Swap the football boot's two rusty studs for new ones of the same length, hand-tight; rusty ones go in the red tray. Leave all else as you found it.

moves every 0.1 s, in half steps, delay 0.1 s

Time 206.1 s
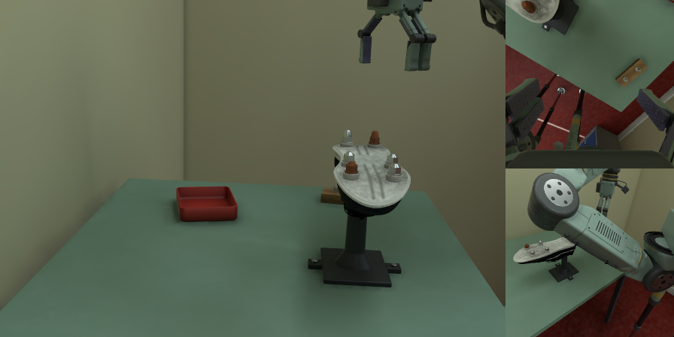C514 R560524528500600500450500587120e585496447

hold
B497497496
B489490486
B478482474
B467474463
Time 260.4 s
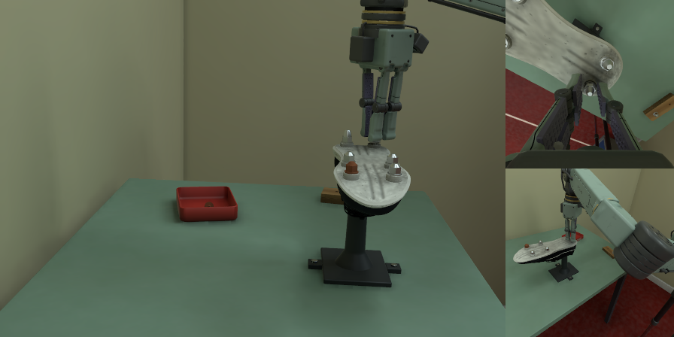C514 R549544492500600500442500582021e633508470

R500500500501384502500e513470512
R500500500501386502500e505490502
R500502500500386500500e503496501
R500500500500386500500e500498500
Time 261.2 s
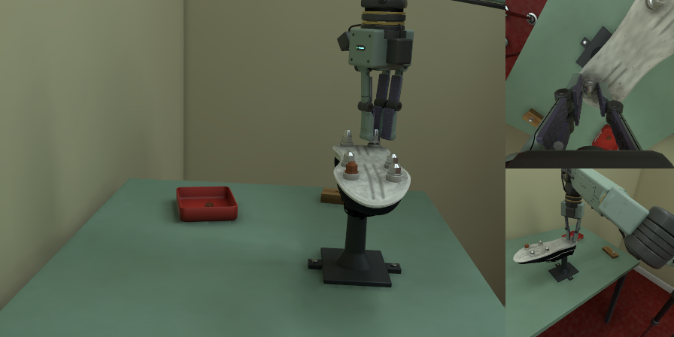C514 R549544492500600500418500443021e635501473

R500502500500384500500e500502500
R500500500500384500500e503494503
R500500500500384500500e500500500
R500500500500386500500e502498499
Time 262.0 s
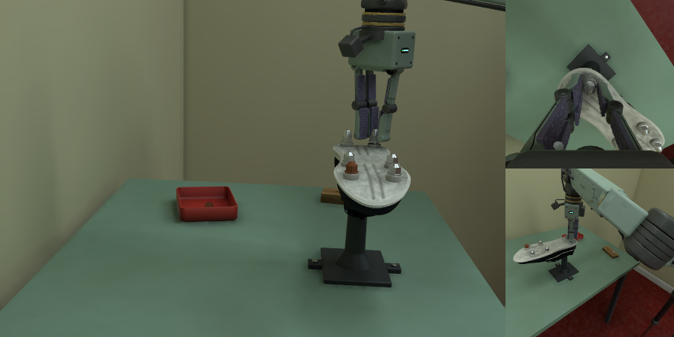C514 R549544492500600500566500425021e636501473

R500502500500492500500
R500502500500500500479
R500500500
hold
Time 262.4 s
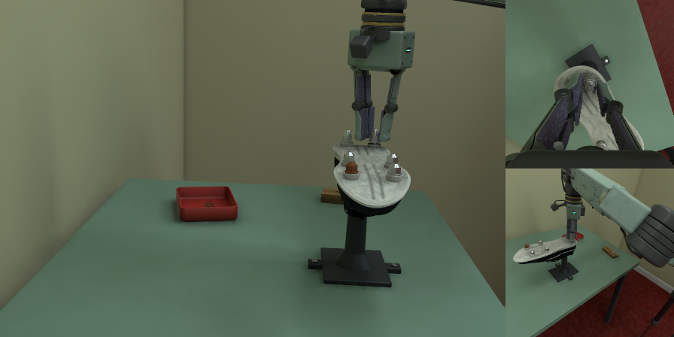C514 R549544492500600500582500443021e636500473

hold
hold
hold
R500500500500502500500
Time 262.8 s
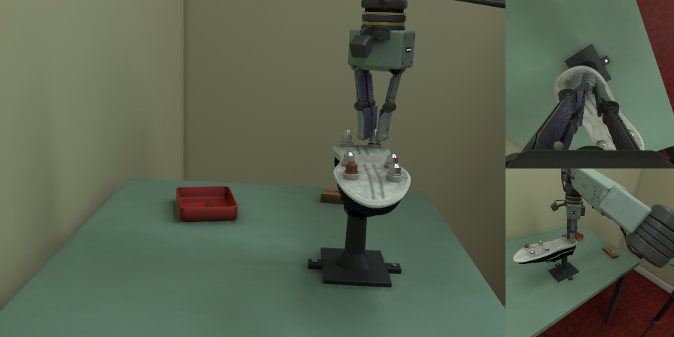C514 R549544492500600500582500443014e636500473

R500500500500536500500
R500500500500582500500
R500500500500610500500
R500500500500614500500
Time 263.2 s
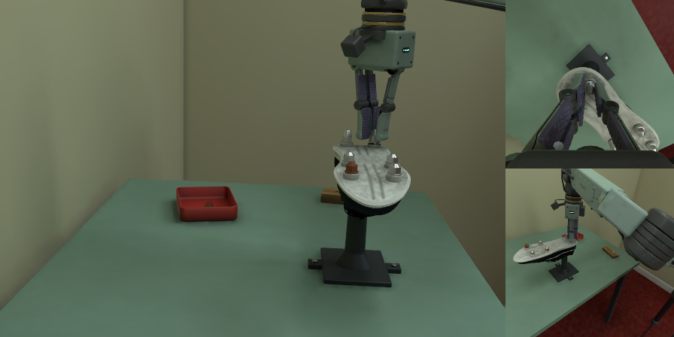C514 R549544492500600500570500429013e635503472

R500500500500614500500
R500500500500612500500e493516494
R500500500500616500500e499508496
R500500500500616500500e499504498
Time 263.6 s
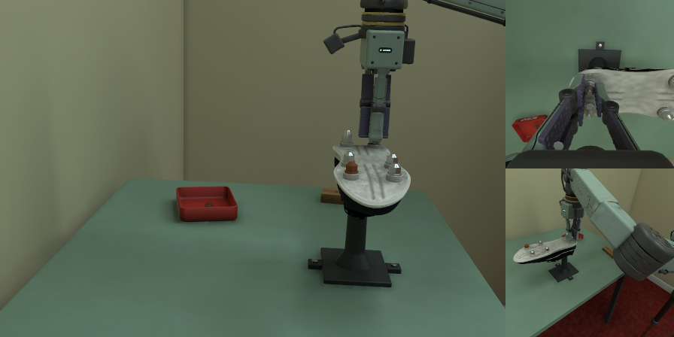C514 R549544492500600500485500401013e633509469

R499500498500614500500e500502500
R499500498500616500500e501498502
R499500498500612500500e503496501
R499500498500612500500
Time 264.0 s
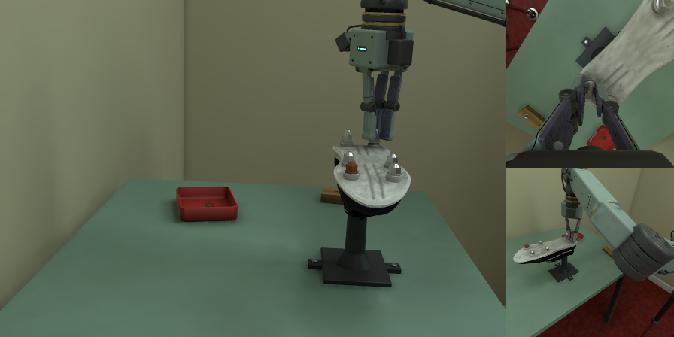C514 R549544492500600500416500446013e633510469

R499500498500612500500e500498500
R499500498500614500500e503496501
R499500498498614501500e503492503
R499500498498614501500e497504499
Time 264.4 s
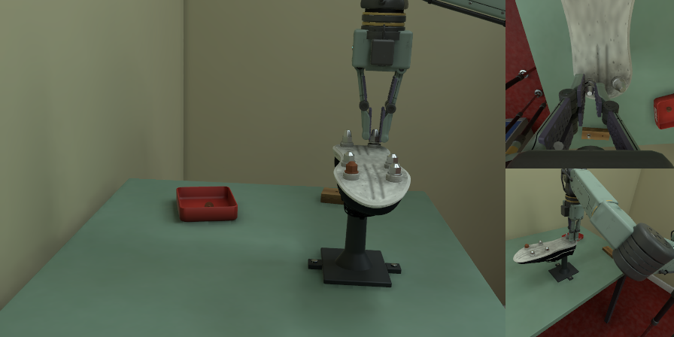C514 R549544492500600501403500526013e633510469

R497500499500614500500e500498500
R497500499500614500500e500500500
R497500499499616503500
R497500499501612502500
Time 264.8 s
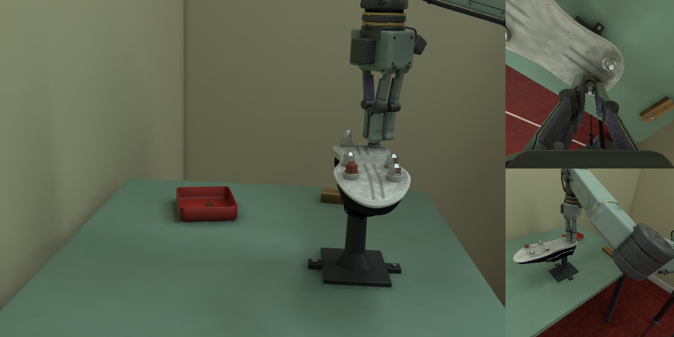C514 R549544492500600500455500589013e632510469

R497500499500576500500
R497500499498534501500
hold
hold
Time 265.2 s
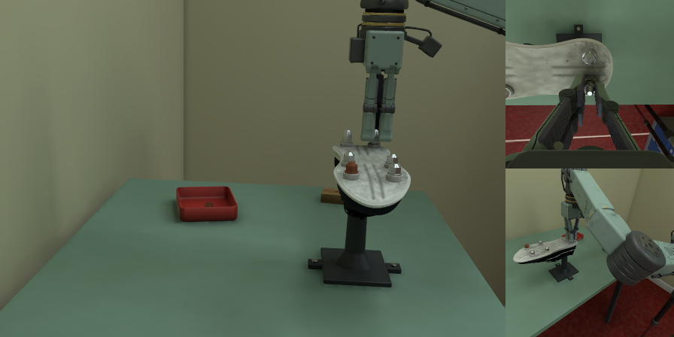C514 R549545492500600500509500600013e630515468

R500500500500500500500
hold
hold
hold
R500500500500500500510
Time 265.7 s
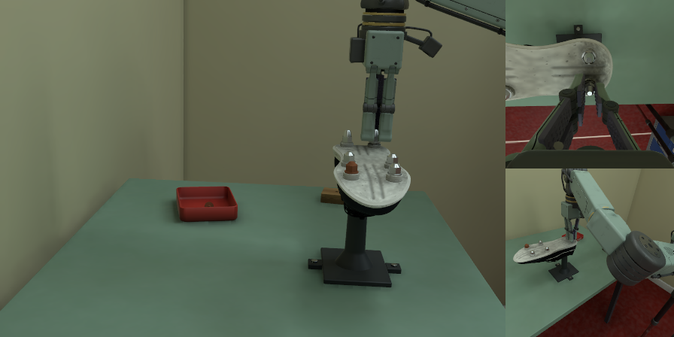C514 R549545492500600500509500600013e631515468

R500500500500500500508
hold
hold
hold
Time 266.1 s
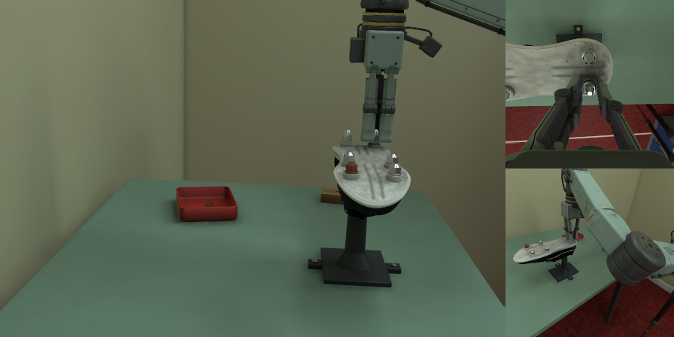C514 R549545492500600500509500600021e631515468

R498500501500470500500e512468508
R497500499500424500500e523444515
R499498498500394500500
R500500500501384502500e512470510
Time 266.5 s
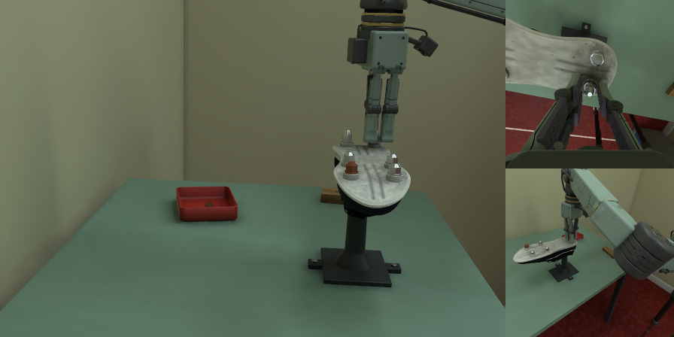C514 R549545492500600500475500597021e633509470

R500500500501384502500
R500500500500384500500
R500498500500388500500e506476511
R500500500500386500500e500500500
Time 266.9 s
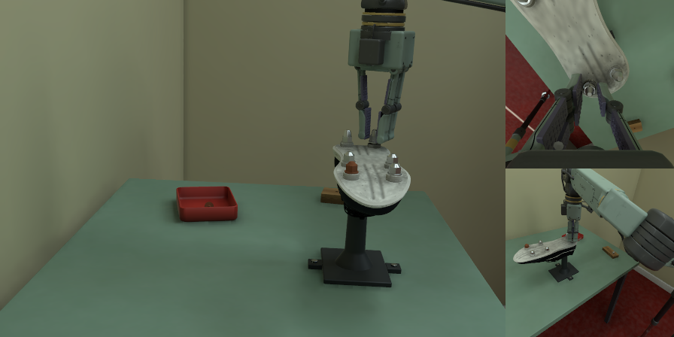C514 R549545492500600500411500545021e635502472

R500500500500388500500
R500500500500386500500e499502498
R500498500500384500500e499504498
R500502500500384500500e499510496
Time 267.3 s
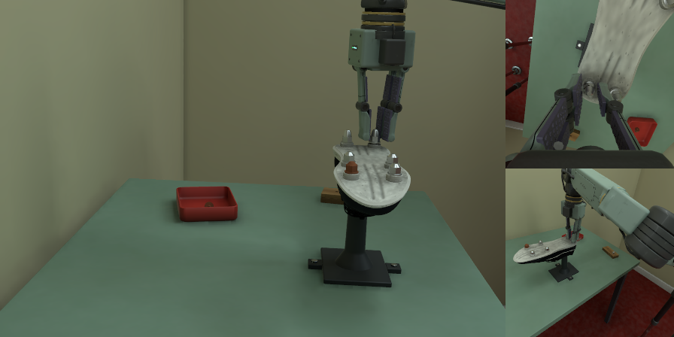C514 R549544492500600500406500465021e636501473

R499502498500384500500e503498501
R500500500500386500500e502500499
R500498500500386500500e503494501
R500500500500384500500e500500500
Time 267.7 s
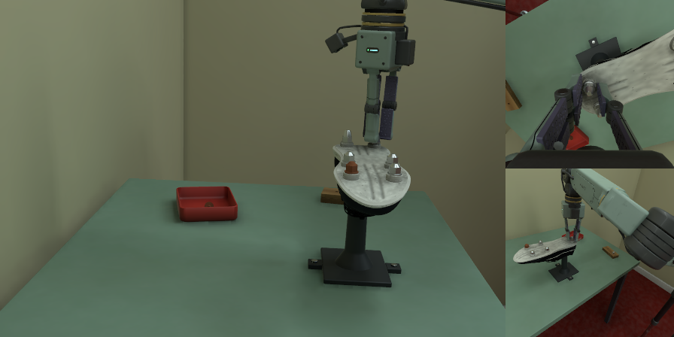C514 R549545492500600500463500407021e636501472

R500500500500384500500e499506498
R500500500500386500500e499504498
R500500500500386500500e500500500
R500500500500386500500e501496502
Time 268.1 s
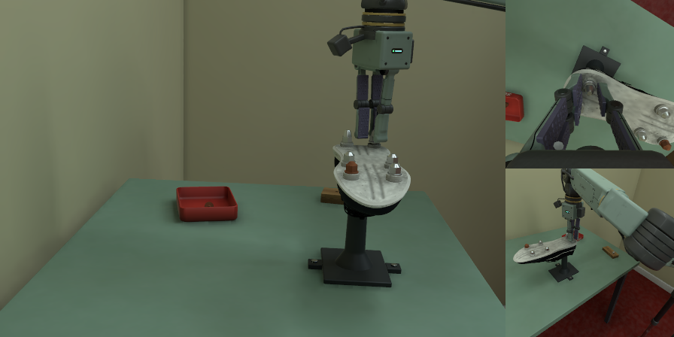C514 R549544492500600500545500411021e636502472

R500500500500384500500e500500500
R500500500500386500500e501496502
R500500500500386500500e499504498
R500500500500388500500e500498500
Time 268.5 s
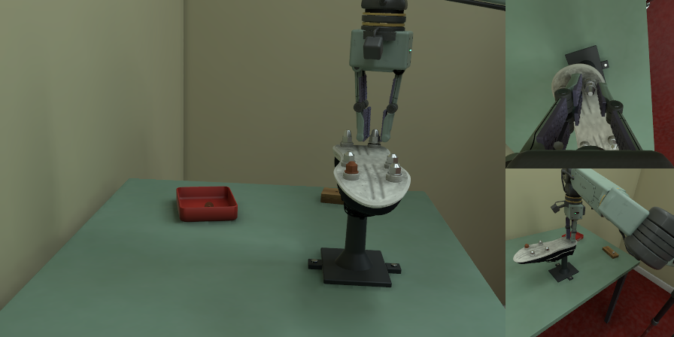C514 R549545492500600500597500474021e636501472

R500500500500400500500e498500501
R500500500500422500500e497506499
R500500500500454500500
R500500500500478500500
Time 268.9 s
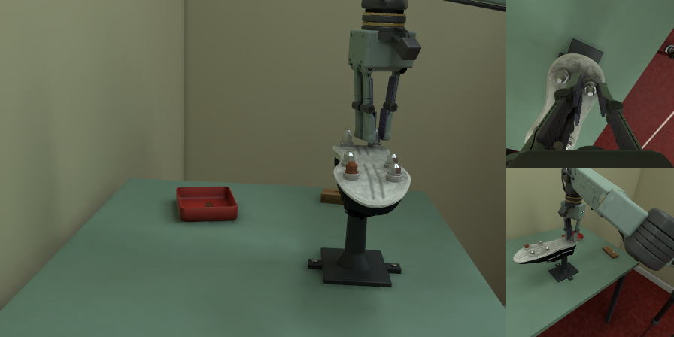C514 R549545492500600500592500538021e636502472

hold
R500500500500500500479
hold
hold
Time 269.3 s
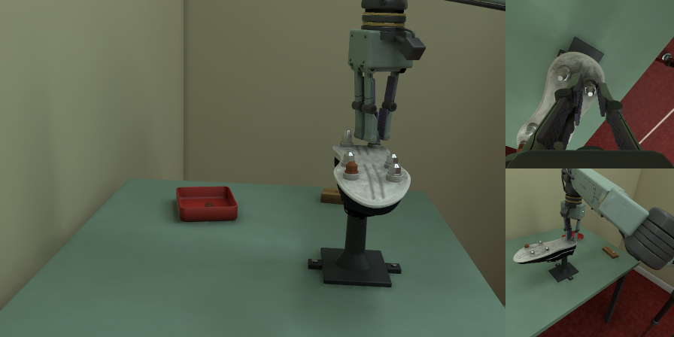C514 R549545492500600500590500543019e636501472

hold
hold
hold
hold
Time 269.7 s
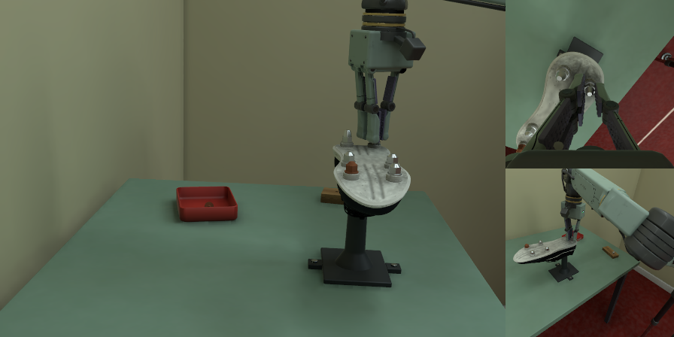C514 R549545492500600500590500543013e636501472

R497500499500530500500
R497500499500574500500
R497500499500604500500
R497500499500614500500e485542484
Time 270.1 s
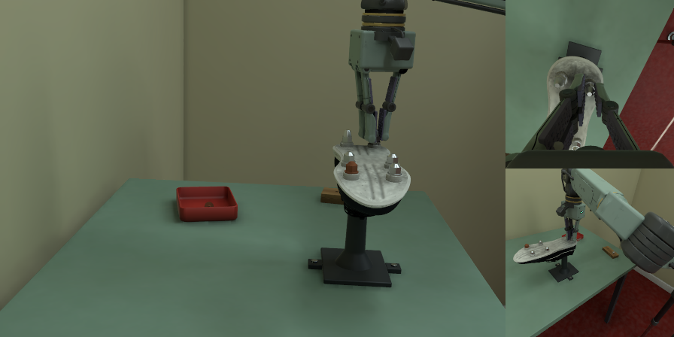C514 R549545492500600500599500510012e635504472

R497500499501616502500
R497500499501616502500e496514495
R497500499500618500500e500502500
R497500499500616500500e501494502
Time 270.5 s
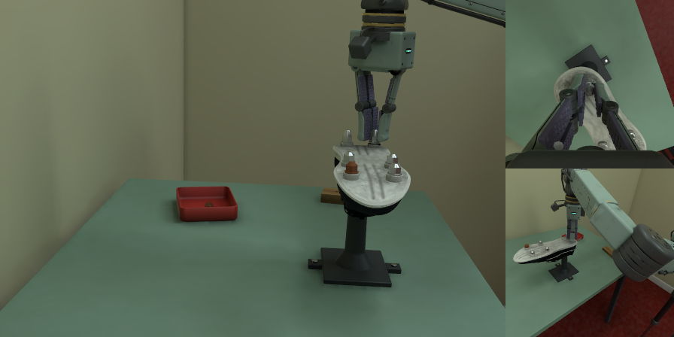C514 R549545492500600500574500433012e633510469

R497500499500616500500
R498500501501614502500e502500499
R498500501500616500500e500500500
R498500501500618500500e503492503
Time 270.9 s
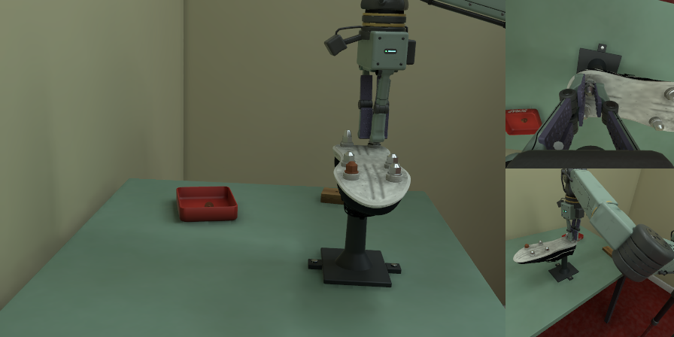C514 R549545492500600500500500400012e632510469

R497500499500616500500e500500500
R498500501500616500500e500502500
R498500501500614500500e500500500
R498500501500612500500e503496501
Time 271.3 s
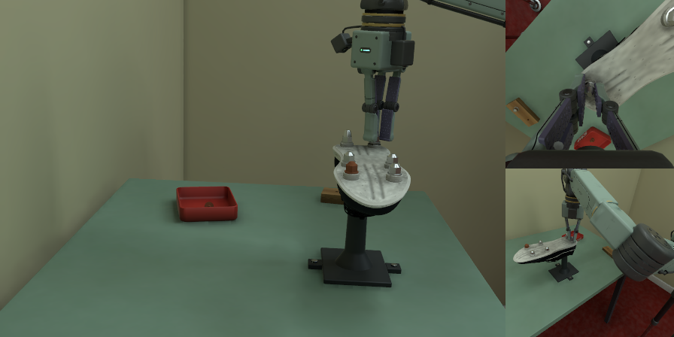C514 R549545492500600500425500434012e632510469

R500500500500614500500e502498499
R500500500500614500500e497508497
R499500498500614500500e500500500
R499500498500616500500e500500500
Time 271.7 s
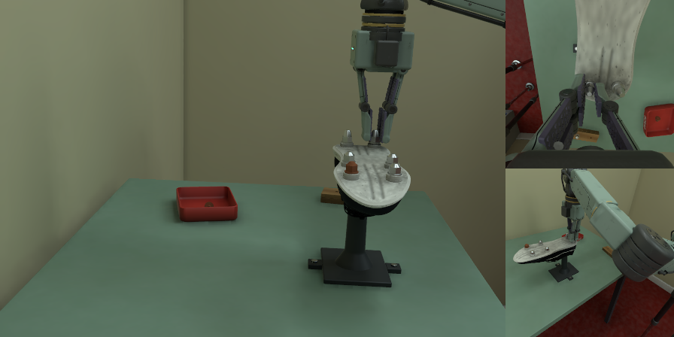C514 R549545492500600500400500501012e632510469

R499500498500616500500e503496501
R500500500500614500500e497504499
R499500498500614500500e501496502
R499500498500616500500e500502500
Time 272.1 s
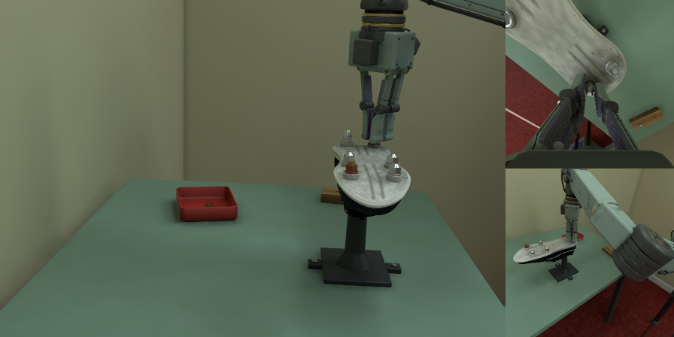C514 R549545492500600500433500574012e632510469

R499500498500598500500
R499500498500578500500
R499500498500548500500
R499500498499520503500
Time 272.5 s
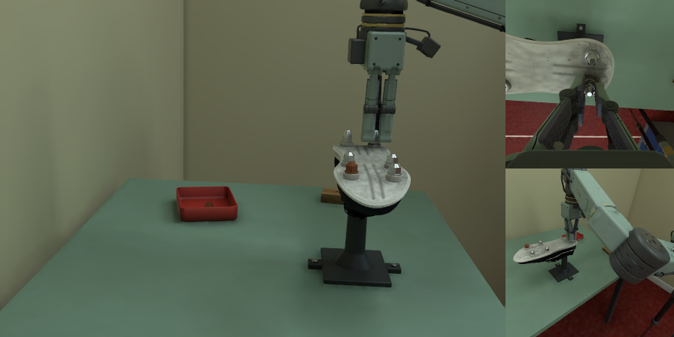C514 R549545492500600500504500600012e631512469

hold
R499500498500500500500
hold
R497500499500500500510
